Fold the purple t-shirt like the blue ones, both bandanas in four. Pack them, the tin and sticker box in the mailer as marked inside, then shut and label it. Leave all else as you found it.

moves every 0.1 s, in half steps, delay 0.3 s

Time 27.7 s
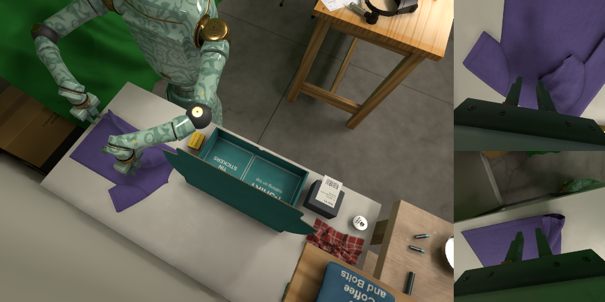C567 R359759396499600499548501588025e320699458 L409760336496600493547508588030e479698365

R513530521
R506532511
R503526506
R503520503
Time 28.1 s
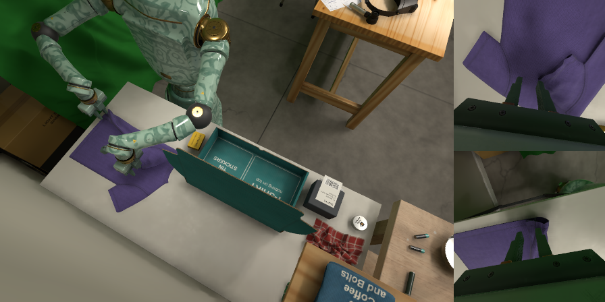C567 R364764403500600500548500588025e319702461 L409760336496600493547508588030e479699365

R501510501
R500502500500500500497
hold
hold
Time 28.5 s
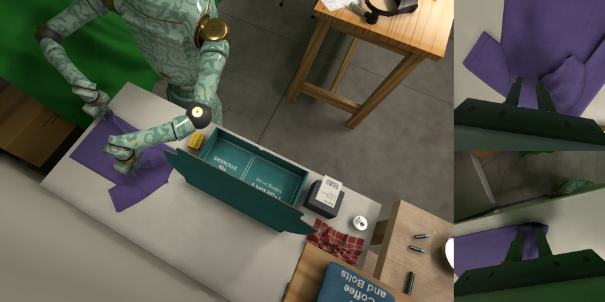C567 R364769404500600500548500588025e320704461 L409760336496600493547508588030e479698365

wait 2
R501500501
R501502501500500500503
R501504501
R499504501500500500497
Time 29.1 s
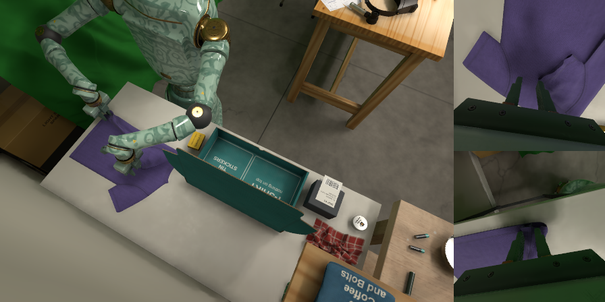C567 R364769404500600500548500588022e320704461 L409760336496600493547508588030e479698365

R499502501
R500502500
R501502501
R501504501
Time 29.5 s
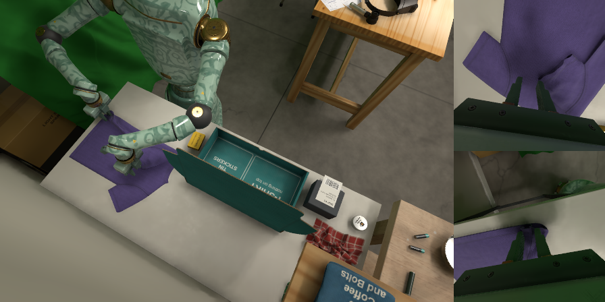C567 R364770404500600500548500588022e320705461 L409760336496600493547508588030e479698365

hold
R500500500500498500503
hold
hold
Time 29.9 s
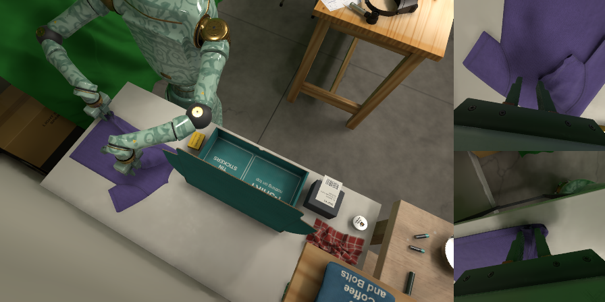C567 R364771404500600500548500588022e320705461 L409760336496600493547508588030e479698365

R501500501500502500497
hold
hold
hold
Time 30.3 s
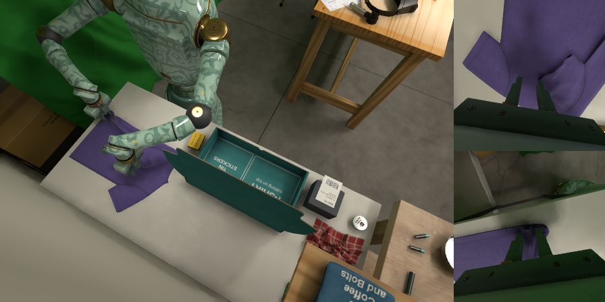C567 R364771404500600500547500588025e320705461 L409760336496600493547508588030e479698365

R500500500500500500495
R499500499500500500490
R497500497
R497500497500500500497
hold
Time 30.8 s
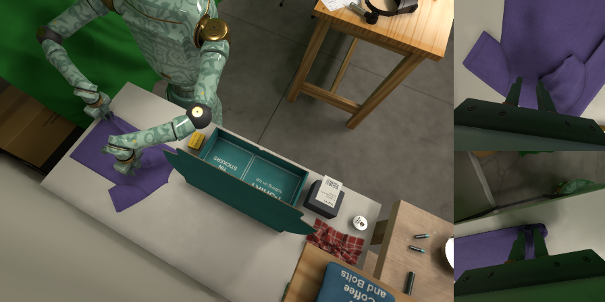C567 R364771404500600500548500588013e320705461 L409760336496600493547508588030e479698365

R499500499500500500497
R497500497
R498500496
hold
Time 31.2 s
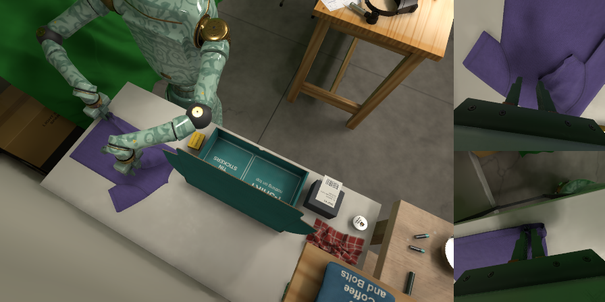C567 R364771403500600500548500588006e320705461 L409760336496600493547508588030e479698365

R499500499
R499500499500500500490
hold
hold
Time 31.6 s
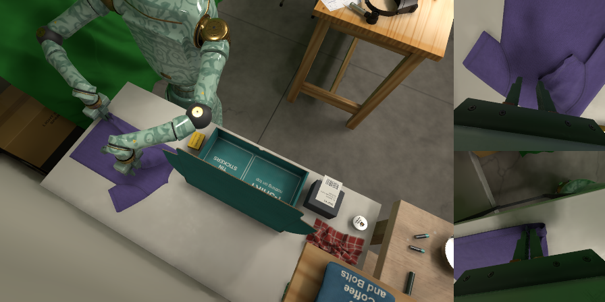C567 R363771403500600500548500588006e321705461 L409760336496600493547508588030e479698365

hold
R500498500
R499496499503498500500
R497494494506498497500
R496492493507500496500
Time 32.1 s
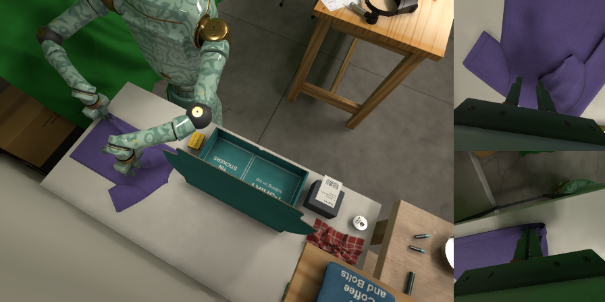C567 R363771402501600500548500588005e321705460 L409760336496600493547508588030e479698365

R494490492507500496500
R494492492507500496500
R494496492508500497500
R494498492507500498500
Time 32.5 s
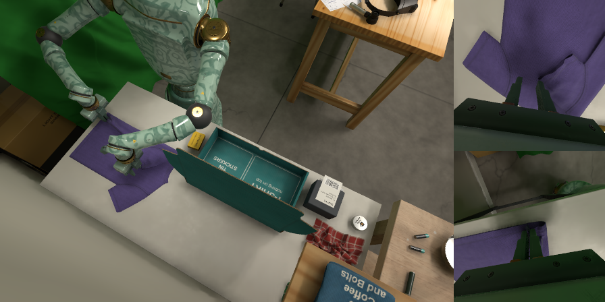C567 R362769401503600505547494588005e321704458 L409760336496600493547508588030e479698365

R494498492506500497500
R493500490506500497500
R493500490506500497500
R496500490506500497500
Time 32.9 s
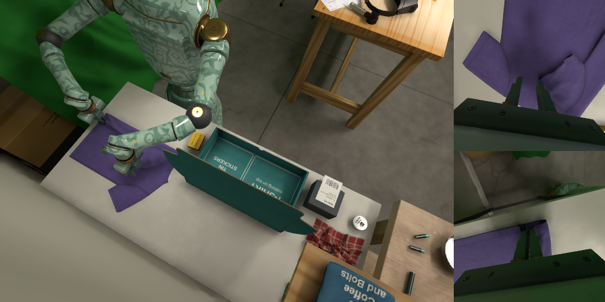C567 R361769399506599511547488588005e323703456 L409760336496600493547508588030e479698365

R496500493
R497502497503500500500
R499500499
R500500500
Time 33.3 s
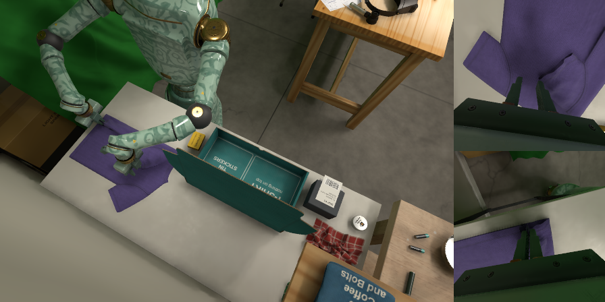C567 R360769396508599514546484587005e324703454 L409760336496600493547508588030e479698365

hold
hold
hold
hold
hold
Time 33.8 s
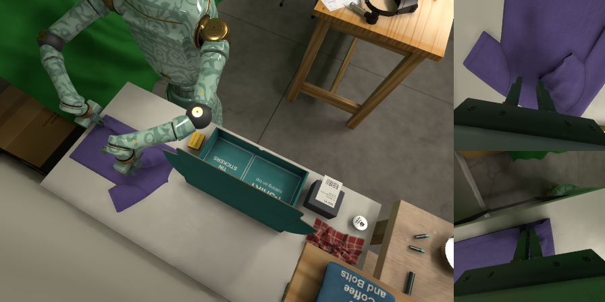C567 R359769396507599515546483587005e325704453 L409760336496600493547508588030e479698365

hold
hold
hold
R500498500500500500510
R500498500500500500506
R501498501500500500507
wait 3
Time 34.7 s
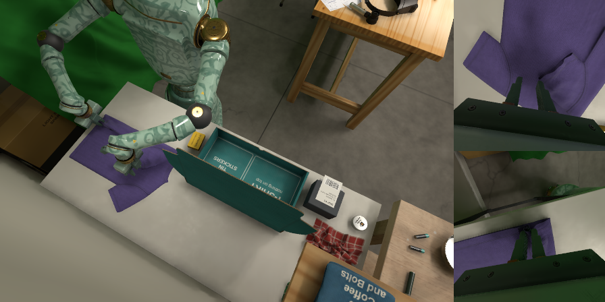C567 R359769396507599515547483587011e325703453 L409760336496600493547508588030e479698365

hold
R499496499 L500494497497504500500
R497490494499500499500 L497490492497510500500
R496482490497500500500 L494482483494518500500
R493474487496500502500 L492474479492524500500
R491470483496492502500 L491472478492528500500
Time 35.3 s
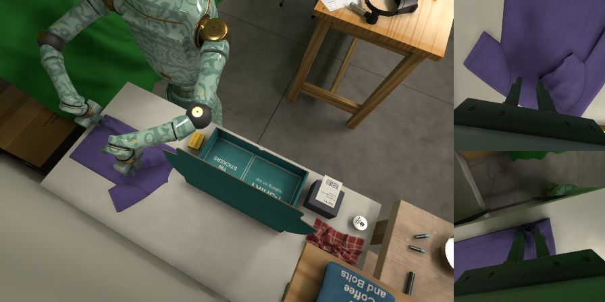C567 R359769396508599515546483587020e325703453 L408760335496600492549509587030e479698365

R488470480496480502500 L491474478490530499500
R488472480496472502500 L492476479490528496500
R488472480496468502500 L494476480491528495500
R488472480494466503500 L494476480491528495500
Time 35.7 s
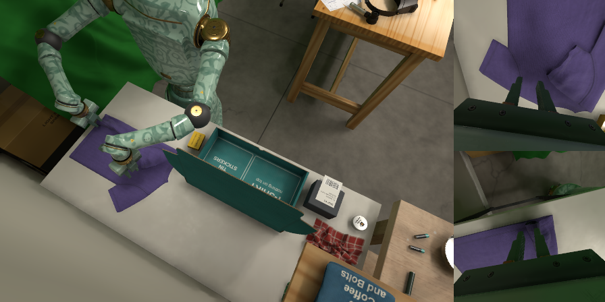C567 R358764393507599513544486588020e324701452 L407755331494599488562513577030e477697365

R488472478494466503500 L492476482490528496500
R488472478496466502500 L491476480490528496500
R488474478497466503503 L491478480491528495500
R488474478494468503500 L494478480491528495500
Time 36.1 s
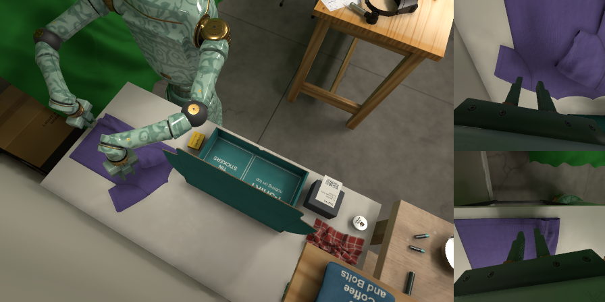C567 R355758388502599510522490597020e325698450 L405750326494598482578515561030e475695365

R488474478494468503500 L492476482491530495497
R488474478496466502500 L494478483491528497500
R487474476496466502500 L494480483491528497500
R488476475497468503500 L494480483491528495500
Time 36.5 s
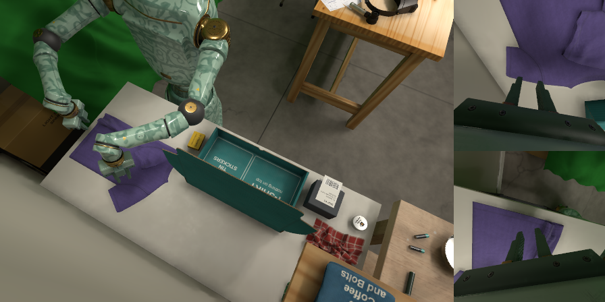C567 R352751383498600506494494600023e327696447 L403745321494597476591515538028e472692366

R488474475496468504500 L493480485491528495500
R488474475494466503500 L494482486490528496500
R488476475496466502500 L494482486490528496500
R487478473496468502500 L494482486491528495500
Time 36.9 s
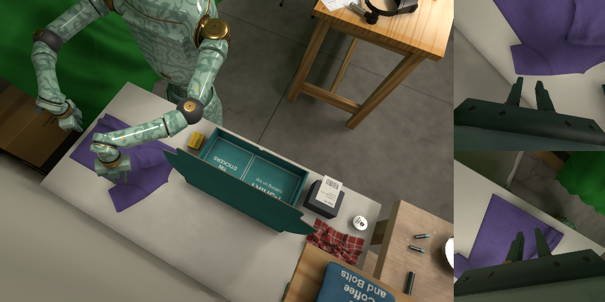C567 R349747378496600503472495596023e329695445 L402741318491596473597514519027e471691366

R487478473494468503500 L493484487491528495500
R487478473494466503500 L494486489490530496500
R488478472496466502503 L496486490490530496500
R488480472496466502500 L497488492491528495500
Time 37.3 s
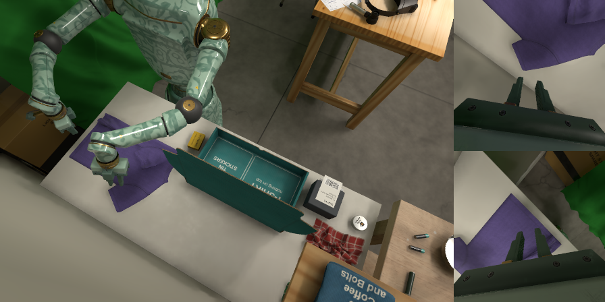C567 R346741372494600499448498585023e331694442 L400737314489594468599511497027e471690366

R488482472494468503500 L496490493491528495500
R488482472494468503500 L496490493493526496500
R488482472496470502500 L497492494493526496500
R491486478496474502500 L498494496493522496500
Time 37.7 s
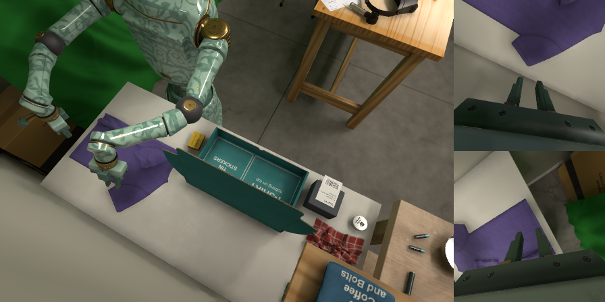C567 R343736365493600493426500567026e334693439 L399734312484592465596505471027e471690365

R494490486496482502500 L499496499494514497500
R496494493499490501500 L500496500497508500500
hold
hold
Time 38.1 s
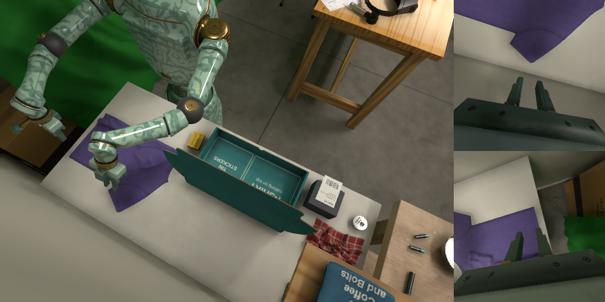C567 R341734359494599489414500551026e337692437 L398733310481591463590501455027e472690365

hold
hold
hold
hold
